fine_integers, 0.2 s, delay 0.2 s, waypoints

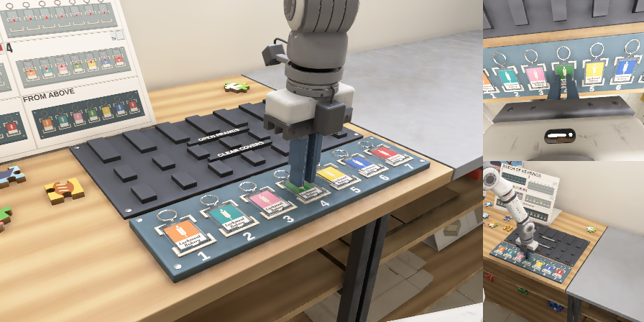R 473 -15 24, 0 0 -100, 36 -93 0, 10. Camera 0 197 317, 85 -23 -47, -24 -97 2
47300,-1522,2350,-30836,-5792,61,1047

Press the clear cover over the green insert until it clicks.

47361,-1787,1673,-30870,-5798,40,1047
